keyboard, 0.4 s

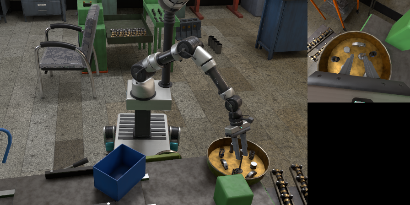R 481 1131 1281, 23 91 -35, -83 0 -56, 40. Camera 1218, 2 54 84, 100 -3 0

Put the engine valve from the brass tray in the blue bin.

> a4 r1 s21
